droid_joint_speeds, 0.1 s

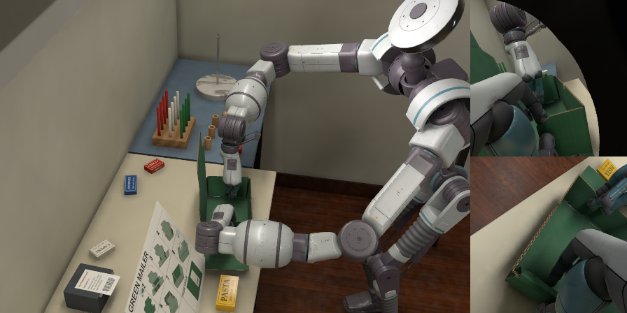R joints 98 36 -90 96 78 -66 -22, 697 -66 843, 3 -36 -93, 15 92 -36, 14, tips 21 36 152, 23 86 154, 9 55 82. L joints 75 31 -48 61 115 -94 -76, 725 150 845, -34 -35 -87, 12 91 -41, 0, tips 26 -46 132, 28 -68 136, 9 -56 78. Torso joints 467. Base. Camera 1010 1578 2243, -16 -79 -60, -99 17 3

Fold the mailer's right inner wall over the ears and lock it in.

[0.00, 0.02, 0.01, 0.02, 0.01, -0.01, -0.01, 1.00, 0.010, 0.087, -0.024, 0.013, -0.092, -0.026, 0.000, 0.000, 0.000, 0.00, 0.00, 0.00, 0.00, 0.00, 0.00, 0.00, 1.00, 0.000, 0.000, 0.000, 0.000, 0.000, 0.000, 0.000, 0.000, 0.000, 0.000, 0.000, 0.000, 0.00]
